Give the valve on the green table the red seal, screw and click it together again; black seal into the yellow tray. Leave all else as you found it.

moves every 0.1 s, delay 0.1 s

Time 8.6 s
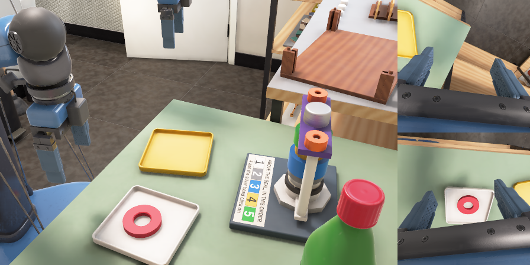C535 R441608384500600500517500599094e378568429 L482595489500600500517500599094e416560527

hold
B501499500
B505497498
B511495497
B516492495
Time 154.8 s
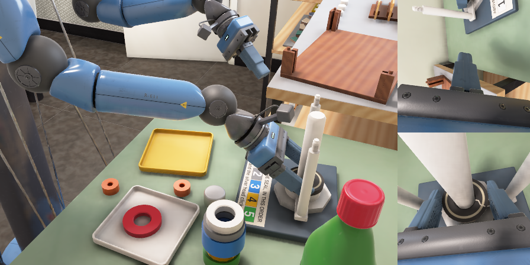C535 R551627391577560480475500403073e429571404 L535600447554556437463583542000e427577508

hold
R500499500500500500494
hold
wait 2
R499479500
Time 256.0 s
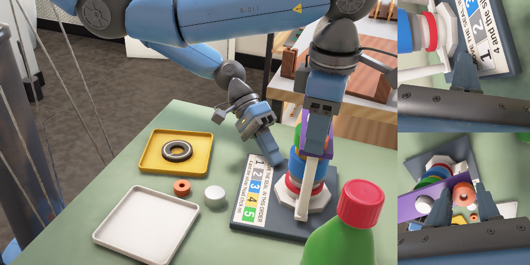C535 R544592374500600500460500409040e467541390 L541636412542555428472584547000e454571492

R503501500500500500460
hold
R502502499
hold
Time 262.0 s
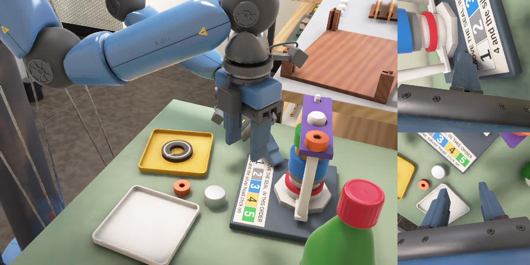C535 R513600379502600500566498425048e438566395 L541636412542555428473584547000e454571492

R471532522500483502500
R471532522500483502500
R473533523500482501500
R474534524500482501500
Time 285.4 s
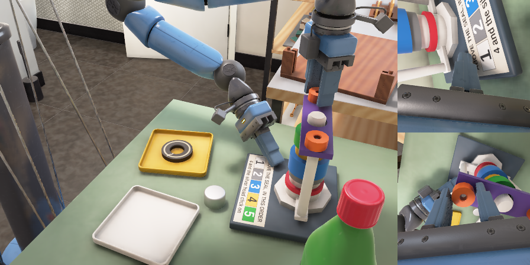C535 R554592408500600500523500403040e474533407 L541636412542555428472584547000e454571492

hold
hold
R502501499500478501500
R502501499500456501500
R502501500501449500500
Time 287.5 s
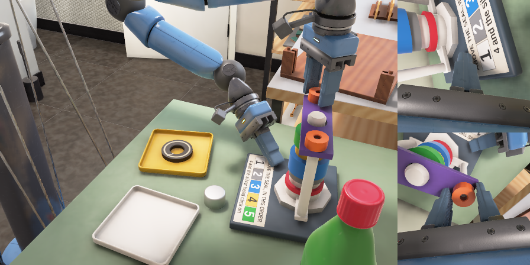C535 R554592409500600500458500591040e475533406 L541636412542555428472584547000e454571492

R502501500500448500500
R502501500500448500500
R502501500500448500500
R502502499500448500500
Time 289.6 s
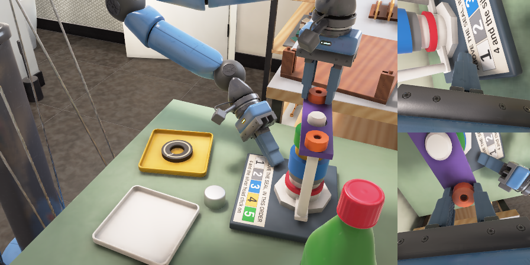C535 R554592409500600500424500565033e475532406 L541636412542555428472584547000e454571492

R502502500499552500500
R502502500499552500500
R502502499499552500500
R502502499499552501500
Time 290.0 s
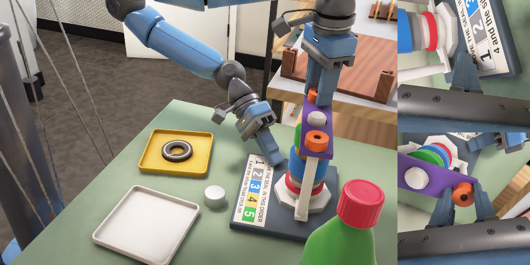C535 R554592409500600500483500599033e474533406 L541636412542555428472584547000e454571492

R502502499499552501500
R502502499499552501500
R502502499499552501500
R502502499500553501500
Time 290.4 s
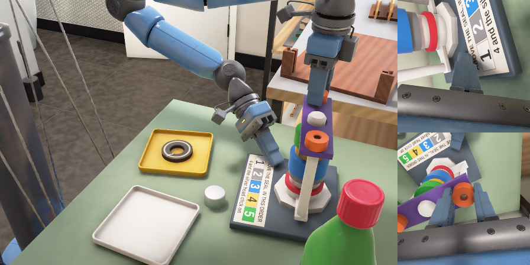C535 R554592409500600500567500574033e474533406 L541636412542555428472584547000e454571492

R502502499500552501500
R502502499500552501500
R502502499500552501500
R502502499500552501500
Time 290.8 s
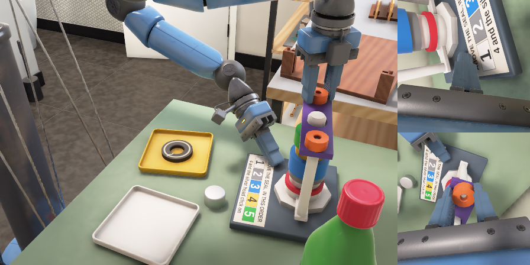C535 R554592409501600500599499513033e474533407 L541636412542555428473584547000e454571492

R502502499500553501500
R502502499500553501500
R502502499501552501500
R502502499501552501500
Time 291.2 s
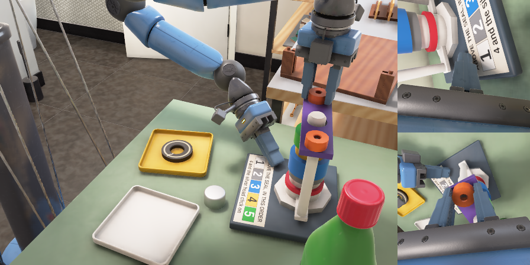C535 R554592409501600499571499430033e474533407 L541636412542555428472584547000e454571492

R502502499501548501510
R502502499501530501507
hold
hold
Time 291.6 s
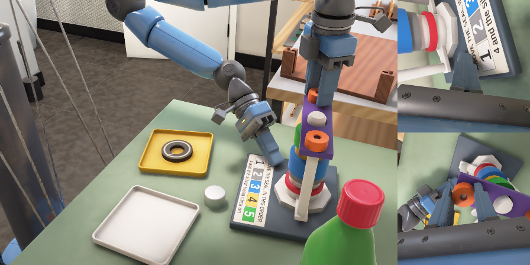C535 R554592409500600499524499403042e475533407 L541636412542555428472584547000e454571492

hold
R501501500500500500500
hold
R502501500
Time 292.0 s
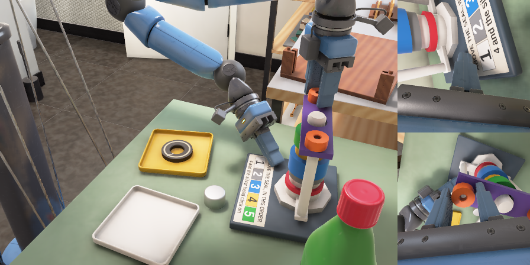C535 R554592409500600500523500403040e474533407 L541636412542555428472584547000e454571492

hold
hold
hold
R502502500500477500500
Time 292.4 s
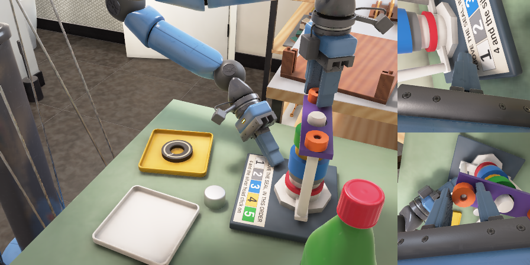C535 R554592409500600500523500403040e475532407 L541636412542555428472584547000e454571492

R502502500500454500500
R501501499500446501500
R502501499500446501500
R502501499501446500500
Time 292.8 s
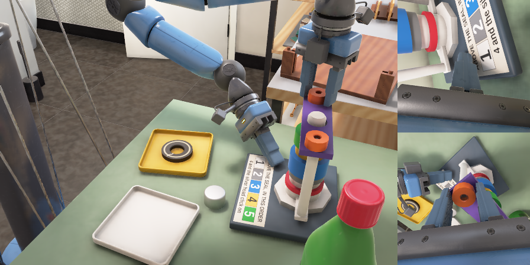C535 R554592409500600499584500446040e475532407 L541636412542555428472584547000e454571492

R502501500501445500500
R502501499500445500500
R502501499500446500500
R501502500500446500500
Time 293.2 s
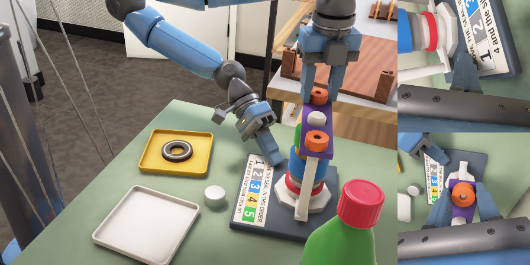C535 R554592409500600500597500526040e475532407 L541636412542555428472584547000e454571492

R501502500500446500500
R502501499500446501500
R502501499500445501500
R502501499500445500500
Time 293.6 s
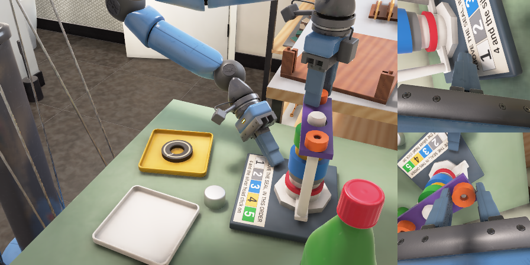C535 R554592409500600500545500589040e475532407 L541636412542555428472584547000e454571492

R502502500500446500500
R502501500500446500500
R502501500501446500500
R502501499500446501500
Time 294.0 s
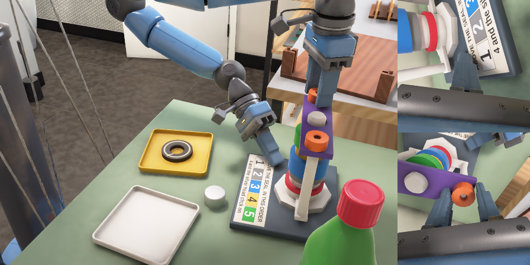C535 R554592409500600500464500593040e474533407 L541636412542555428472584547000e454571492

R502501499500446500500
R502501500500445500500
R501502499500445500500
R502501499500446500500
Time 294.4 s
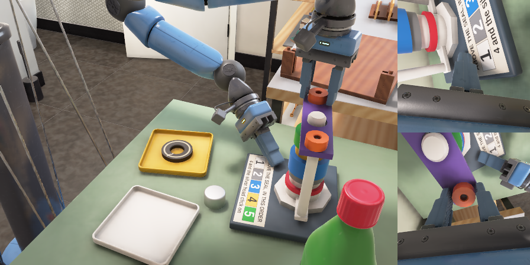C535 R554592409500600500411500545040e475532407 L541636412542555428472584547000e454571492

R502502499500446500500
R502501500500446500500
R502501500500446501500
R502501500500445500500
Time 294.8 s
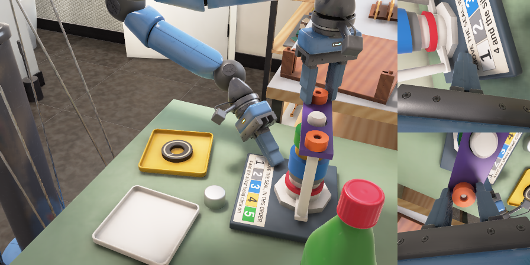C535 R554592409500600500411499455040e475532407 L541636412542555428472584547000e454571492

R502501499500445500500
R501502499500446500500
R502501499501450500500
R502502499500469501500
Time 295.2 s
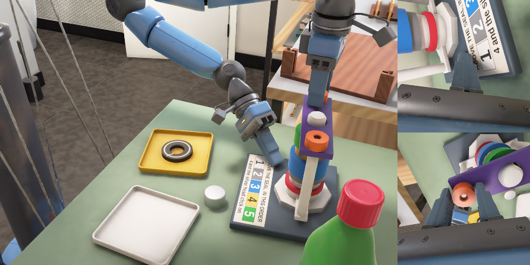C535 R554592409500600500472500404040e474533406 L541636412542555428472584547000e454571492

R502501500500489500500
hold
R502501499500500500460
R502501499
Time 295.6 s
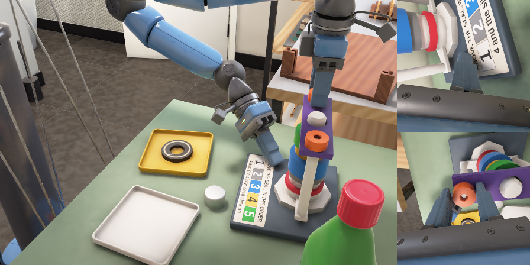C535 R554592409500600500482500402040e474533407 L541636412542555428472584547000e454571492

hold
hold
hold
hold
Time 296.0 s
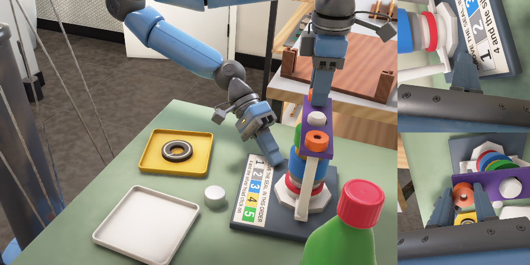C535 R554592409500600500482500402033e474533407 L541636412542555428472584547000e454571492

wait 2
R502501500500523501500
R502502500500545501500
R502502499500552500500
R502502499500553500500
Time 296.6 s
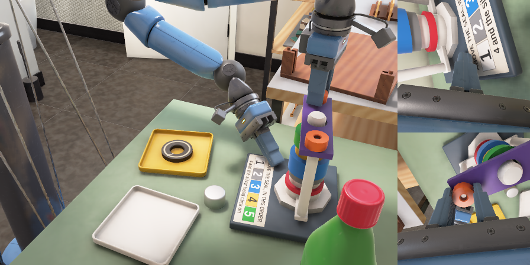C535 R554592409500600500434500425033e475532407 L541636412542555428472584547000e454571492

R502502499500552500500
R502502500500552500500
R502502500500553500500
R502502500500552500500
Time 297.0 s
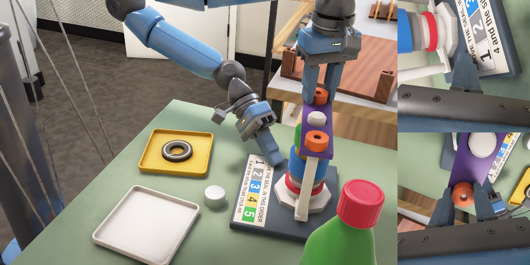C535 R554592409500600500401500486033e475533407 L541636412542555428472584547000e454571492

R502502500500552500500
R502502500500553500500
R502502499500553500500
R502502499500552500500
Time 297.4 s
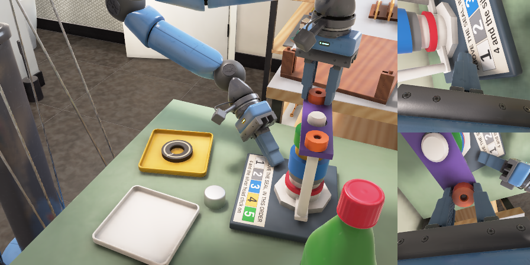C535 R554592409500600500422500562033e475532407 L541636412542555428472584547000e454571492

R502502499500552500500
R502502500500553500500
R502502500500553500500
R502502500500552500500
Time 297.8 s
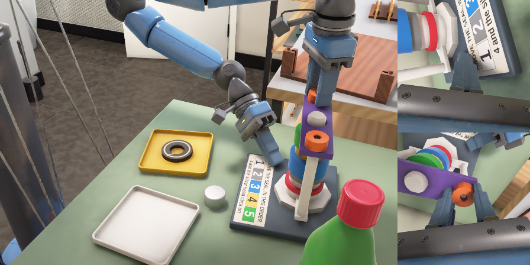C535 R554592409500600500501500600033e475532407 L541636412542555428472584547000e454571492

R502502500500552500500
R502502500500553500500
R502502500500555500500
R502502500500556501500
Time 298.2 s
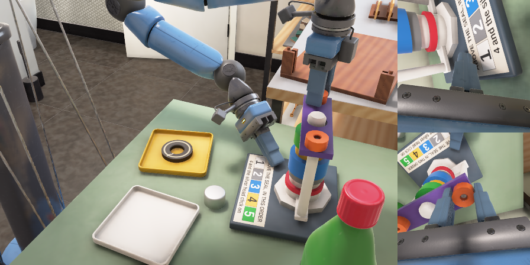C535 R554593409500600500571500571034e474533407 L541636412542555428472584547000e454571492

R502501499500556501500
R502501499500556500500
R502501499500556500500
R502502499500555500500
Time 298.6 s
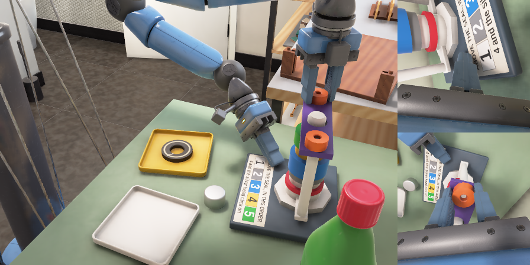C535 R554593409500600500600500507034e475532407 L541636412542555428472584547000e454571492

R502502499500556500500
R502502499500556500500
R502502499500555501500
R502501499500553501500
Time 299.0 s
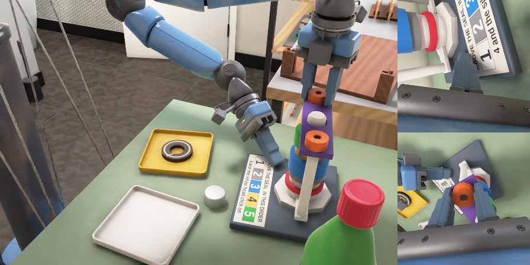C535 R554593409500600500575500434035e474533407 L541636412542555428472584547000e454571492

R502501500500533500500
R502501500500513500500
hold
hold
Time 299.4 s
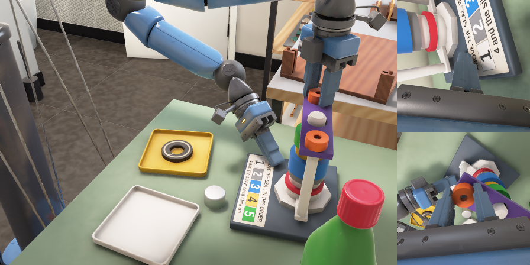C535 R554593409500600500545500411033e475533407 L541636412542555428472584547000e454571492

R502501499500504501510
R502501499500503501507
R502501499500503500500
hold
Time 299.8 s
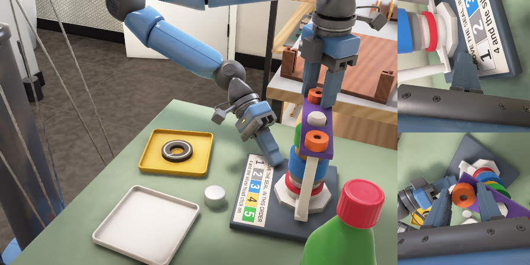C535 R554593409500600500544500410043e475532407 L541636412542555428472584547000e454571492

R501502500
hold
hold
hold
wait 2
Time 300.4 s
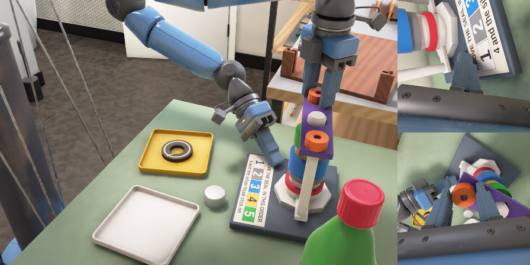C535 R554593409500600500543500410040e475533407 L541636412542555428472584547000e454571492

R502490499
R500479501500500500517
R491473511500499500500
R481474519500498500500
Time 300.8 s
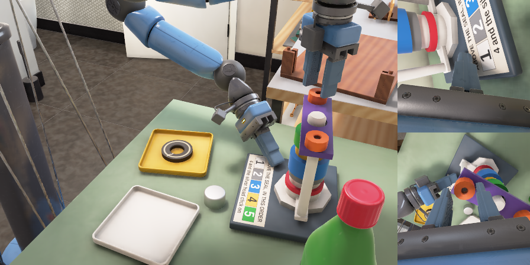C535 R553586410500600500543500410040e474533407 L541636412542555428472584547000e454571492

R471487512500498498500
R464502501500498496500
R461515491501498496500
R463524484501498497500
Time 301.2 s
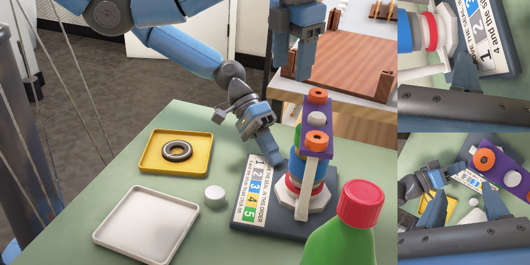C535 R537583413507600500546497411057e459552408 L541636412542555428473584547000e454571492

R465531481500498500500
R468533480499498504500
R470535479499498506500
R472536479500498506500
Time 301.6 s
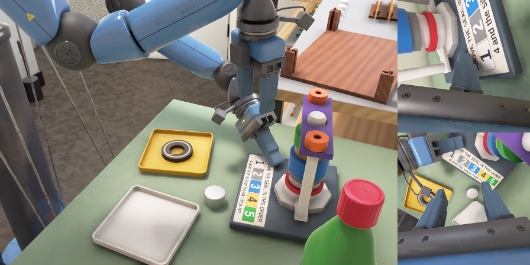C535 R521597404503600500549498413057e444563404 L541636412542555428472584547000e454571492

R474538480500498504500
R476539480500498502500
R480541482500497501500
R483543483
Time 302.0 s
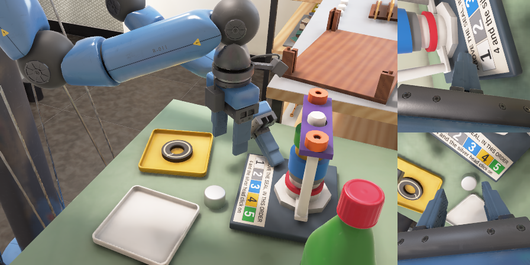C535 R511611396500600500551500414057e435568402 L541636412542555428472584547000e454571492

R487542487500498500500
R492538492
R497524496500499500500
R500509498
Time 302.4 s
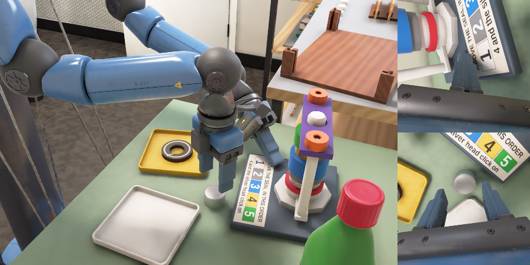C535 R505629391499600500554501416057e427571401 L541636412542555428472584547000e454571492

hold
R502501500
hold
R502507499
R502514499
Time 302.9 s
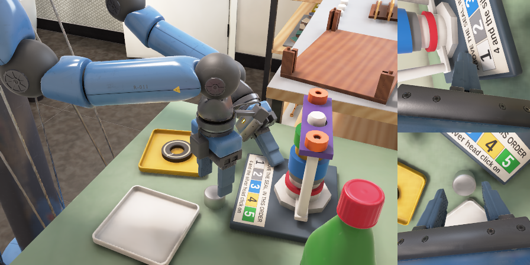C535 R505630391500600500554500416057e427571401 L541636412542555428472584547000e454571492

R501518499
R501518500
R502518500
R502518500
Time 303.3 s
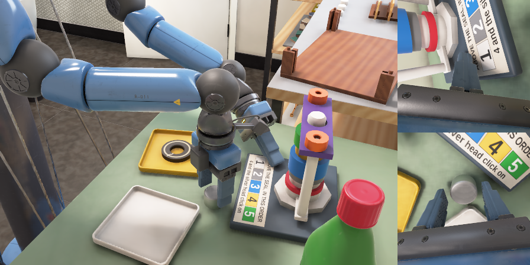C535 R505638391500600500554500416057e427571401 L541636412542555428472584547000e454571492

R501512500
hold
hold
R501501499500500500460
R502501499500500500460
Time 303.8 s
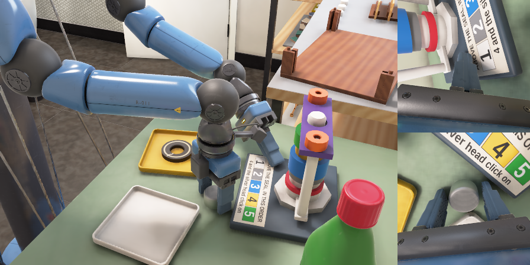C535 R505641391500600500554500416057e428571401 L541636412542555428472584547000e454571492

R502501499500500500460
R502501500500500500460
R501501500500500500490
R501501500500500500490
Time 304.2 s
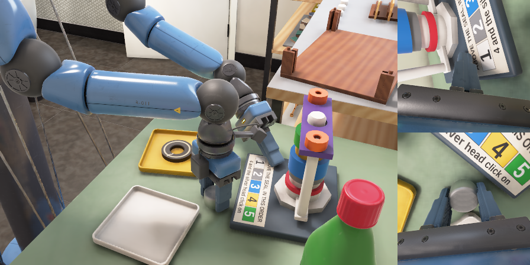C535 R505641391500600500554500416042e427571401 L541636412542555428472584547000e454571492

R501501499500500500490
hold
hold
R502501500
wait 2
R502490499
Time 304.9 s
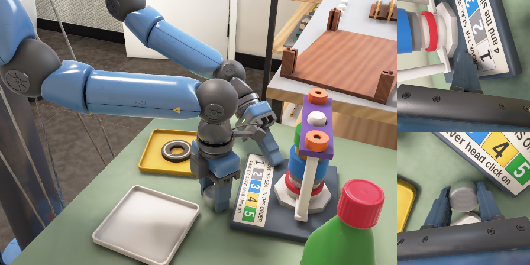C535 R505641391500600500554500416042e427571401 L541636412542555428472584547000e454571492

R502479497500499501500
R502470484500493501500
R505464470500487500500
R508461464500485500500
